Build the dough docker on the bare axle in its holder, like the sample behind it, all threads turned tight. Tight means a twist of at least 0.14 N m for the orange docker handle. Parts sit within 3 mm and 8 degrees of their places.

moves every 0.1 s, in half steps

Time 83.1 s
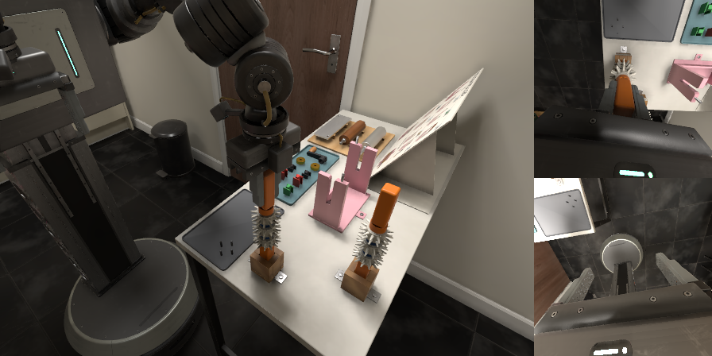C540 R419559343500600500444500417110e372460308 L502586344500600500575500566024e474509399

L500502500500564500500
L500502500500590500500
L500502500500604500500
L500502500500608500500
L499502498500610500500e498494501
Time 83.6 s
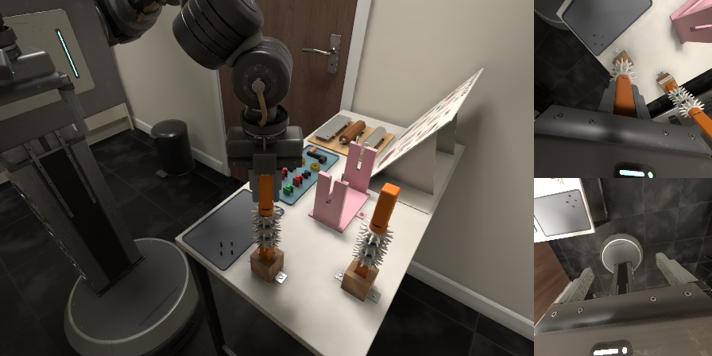C540 R419559343500600500444500417110e371460308 L502586344500600500599500490024e472503400

L499502498500610500500e502504499
L499502498500610500500e502504499
L500502500500610500500e502504499
L500502500500610500500e502502499
L500502500500610500500e500500500
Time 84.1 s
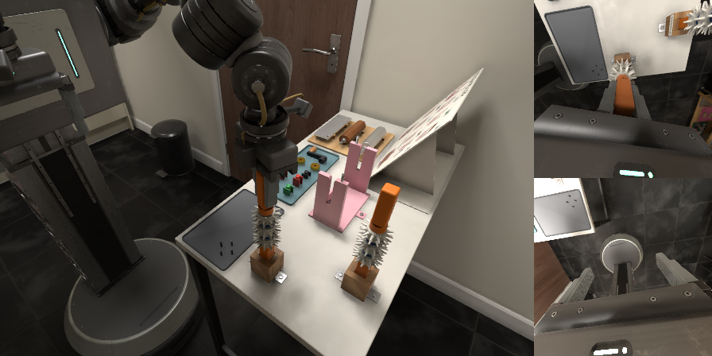C540 R419559343500600500444500417110e372460308 L502586344500600500551500414024e473504400

L500502500500610500500e500500500
L500502500500610500500e502504499
L499502498500610500500e502502499
L500502500500612500500e502502499
L500502500500612500500
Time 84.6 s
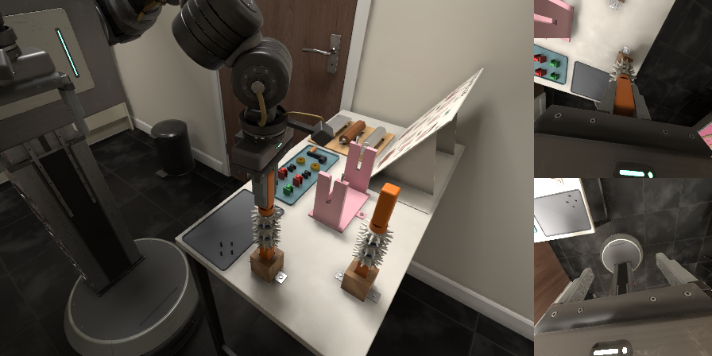C540 R419559343500600500444500417110e372460308 L502586344500600500443500418024e473504400

L500502500500608500500e500500500
L500502500500610500500e502506499
L500502500500610500500e504508498
L500502500500610500500
L500502500500610500500e501502497
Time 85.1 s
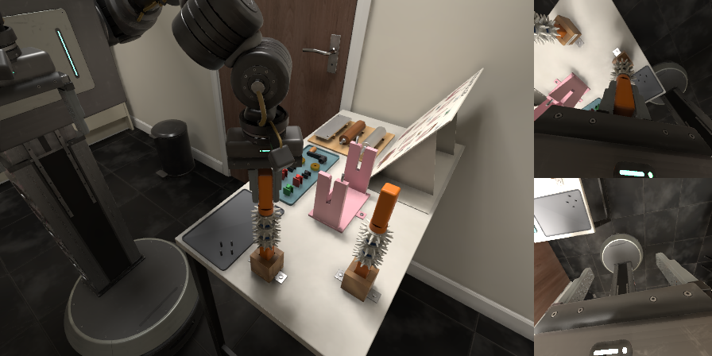C540 R419559343500600500444500417110e372460308 L502587344500600500400500507024e473503400

L500502500500608500500
L502502499500590500500e499502498
L500502500500570500500
L500502500500542500500e501504497
L500502500500520500514
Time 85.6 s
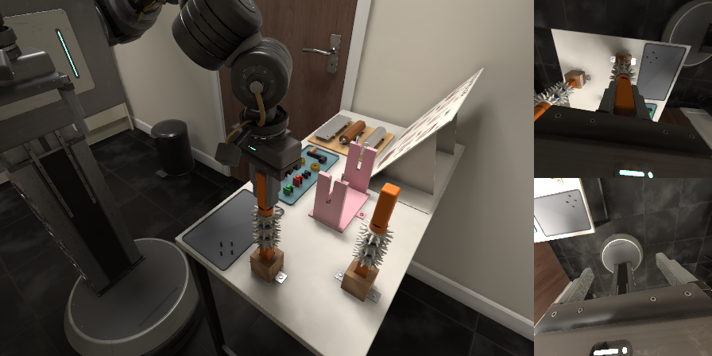C540 R419559343500600500444500417110e371460308 L502587344500600500430500571024e473503400

hold
L500502500500502500500
hold
hold
hold
hold
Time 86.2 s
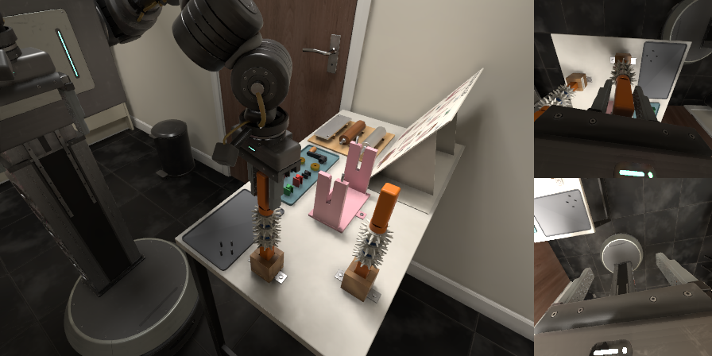C540 R419559343500600500444500417110e372460308 L502587344500600500434500575038e473504400

L500498500500464500500
L500498500500426500500
L500500500500404500500
L500502500500394500500
L500500500500390500500e502510499
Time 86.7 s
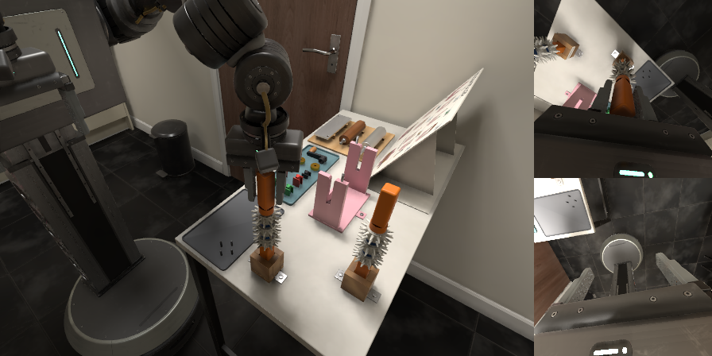C540 R419559343500600500444500417110e372460308 L502587344500600500400500508038e474508399

L500500500500390500500e500500500
L500498500500390500500e498494501
L498500501500398500500e499494503
L498500501500436500500
L500500500
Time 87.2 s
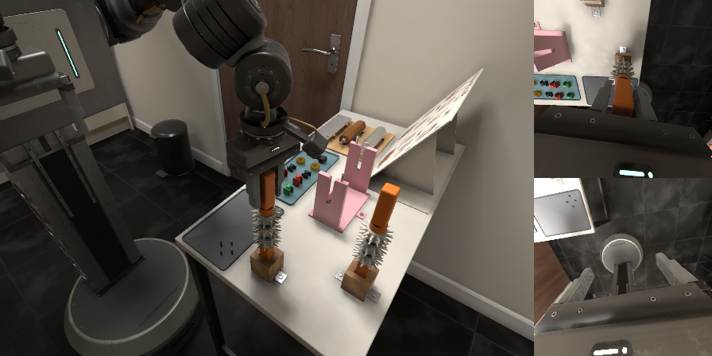C540 R419559343500600500444500417110e372460308 L502587344500600500425500434038e474507399

hold
L500500500500500500481
hold
hold
hold
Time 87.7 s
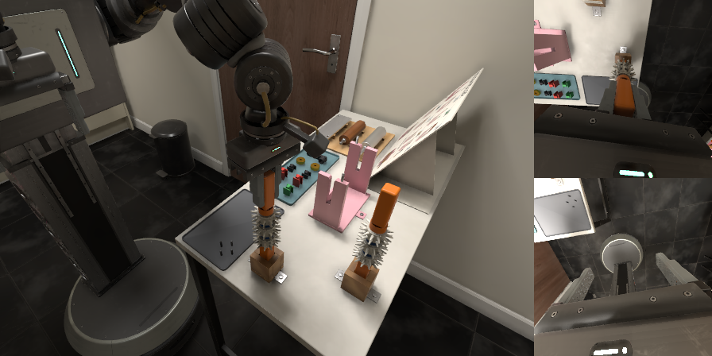C540 R419559343500600500444500417110e372460308 L502587344500600500425500433024e474507399

hold
hold
L500500500500500500494
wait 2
L500500500500526500506
L500500500500554500500
L500500500500578500500
L500500500500592500500
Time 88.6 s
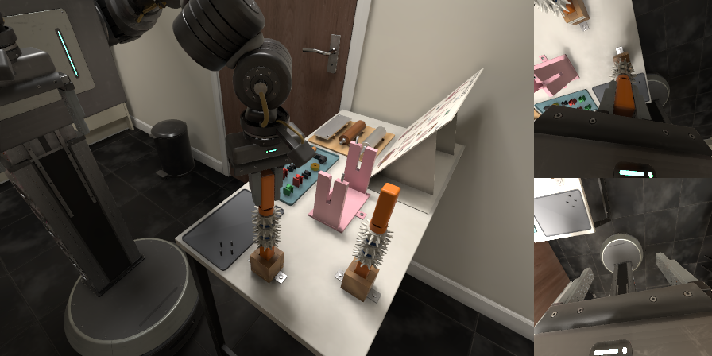C540 R419559343500600500444500417110e372460308 L502587344500600500404500473024e473505399

L498500501500598500500e497488503
L500500500500598500500e501498502
L500500500500592500500e502502499
L500500500500582500500
L500500500500566500500e500502500
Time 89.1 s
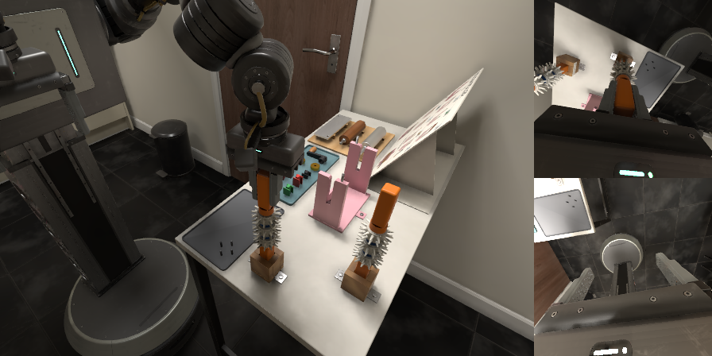C540 R419559343500600500444500417110e372460308 L502587344500600500415500553024e472503400

L500500500500550500500
L500500500500536500500
L500500500500526500500e502504499
L500500500500518500506
L500500500500516500506
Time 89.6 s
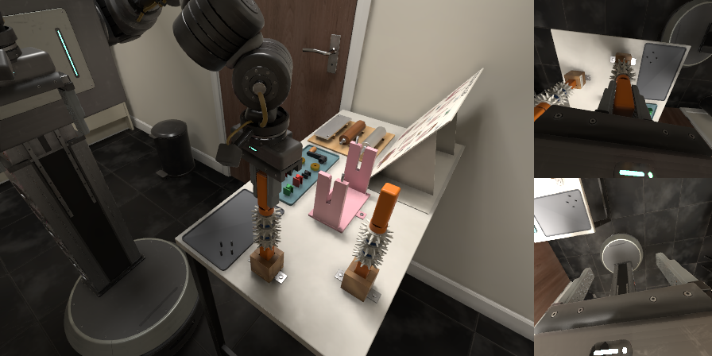C540 R419559343500600500444500417110e372460308 L502587344500600500431500572025e473504400

L500500500500512500506
L500500500500506500506
hold
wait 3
L500500500500504500521
hold
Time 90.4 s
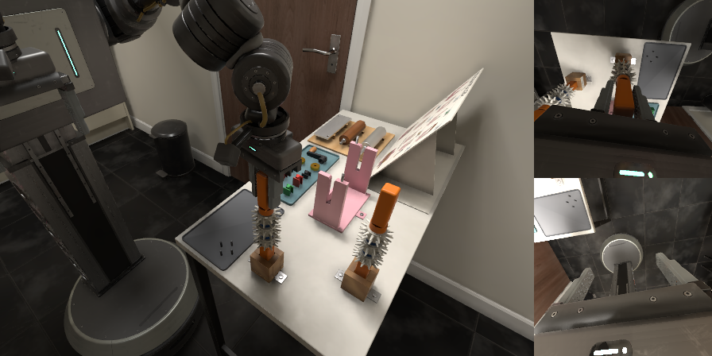C540 R419559343500600500444500417110e372460308 L502587344500600500433500574040e473504400

hold
hold
L498484501
L498456501
L498426501
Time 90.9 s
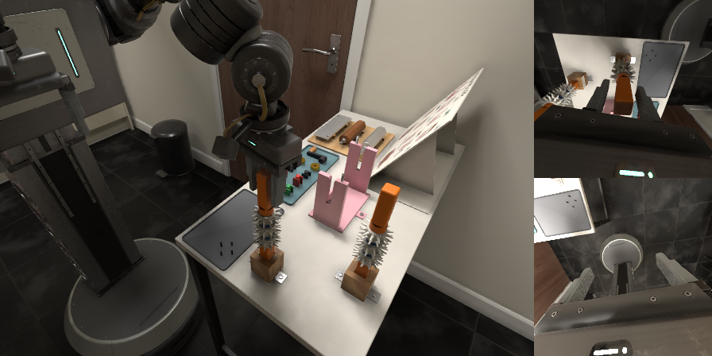C540 R419559343500600500444500417110e372460308 L502584344500600500434500575047e471501400

L495406504
L480414524
L455448557
L445472574
L449482568
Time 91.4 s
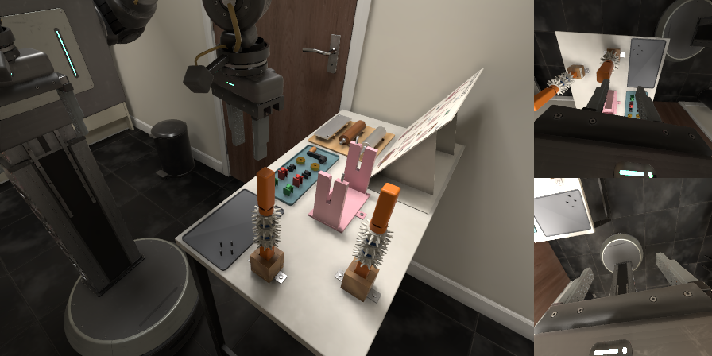C540 R419559342500600500444500417110e372460308 L494565353500600500434500575047e473486413

L466490546
L484498518
hold
hold
L500500500
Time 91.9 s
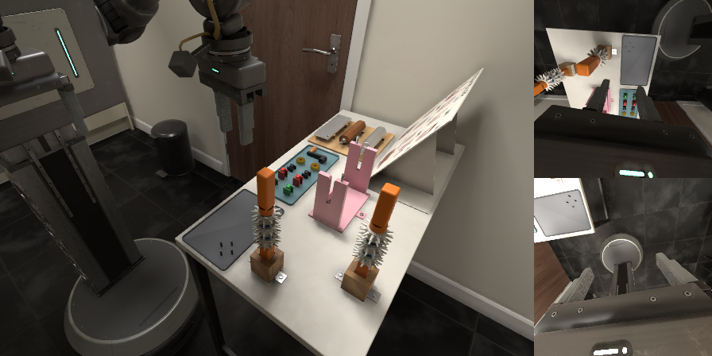C540 R419559342500600500444500417110e372460308 L489564359500600500434500575047e475483420

hold
hold
hold
hold
hold
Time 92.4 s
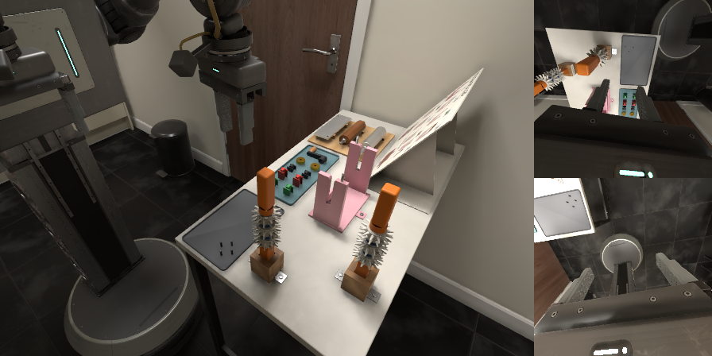C540 R419559343500600500444500417110e372460308 L489564359500600500434500575047e475483420

hold
hold
hold
hold
hold
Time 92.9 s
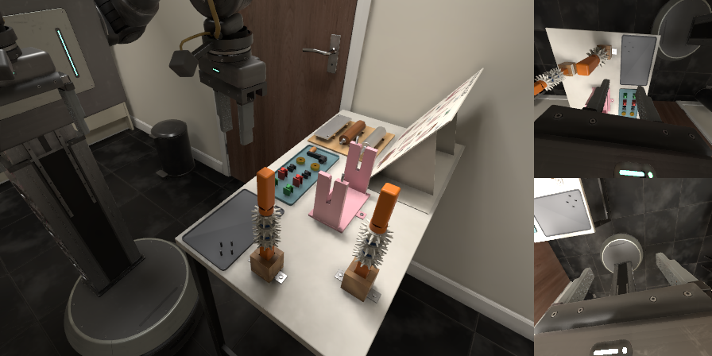C540 R419559343500600500444500417110e372460308 L489564359500600500434500575047e475483420

hold
hold
hold
hold
hold
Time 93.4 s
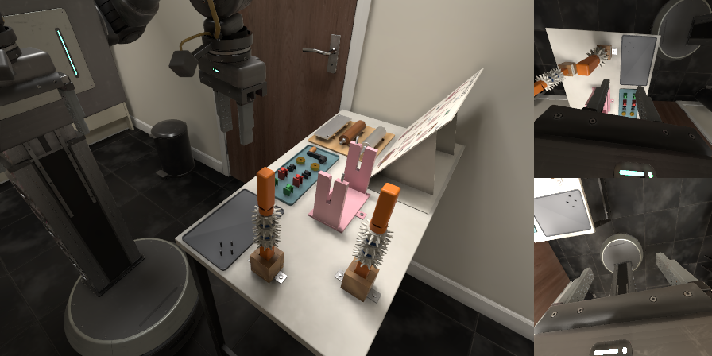C540 R419559343500600500444500417110e372460308 L489564359500600500434500575047e475483420

done
